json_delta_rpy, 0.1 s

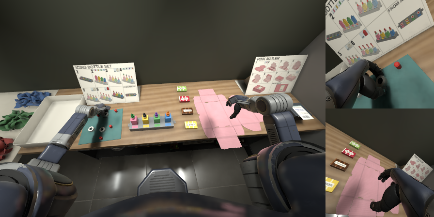R 410 -401 217, 0 0 -100, 97 -26 0, 68, tips 15 5 125, 24 88 125, 6 89 125, -10 41 66, -21 39 60. L 568 388 21, 0 0 -100, -98 -17 0, 30, tips 15 -24 125, 24 -69 126, 6 -70 126, -10 -40 66, -21 -39 60. Base. Camera 105 -6 712, 57 -4 -82, -7 -100 0

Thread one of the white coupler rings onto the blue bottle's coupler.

{"left": {"grip": 0.14, "thumb": {"thumb_x": 1.0, "thumb_y": -10.2, "thumb_z": -3.3}, "index": {"index_x": -0.9, "index_y": 4.6, "index_z": -1.9}, "middle": {"middle_x": 0.0, "middle_y": 3.8, "middle_z": -2.3}, "ring": {"ring_x": 0.0, "ring_y": 0.0, "ring_z": -1.5}, "little": {"little_x": -0.3, "little_y": 0.0, "little_z": -2.1}}}
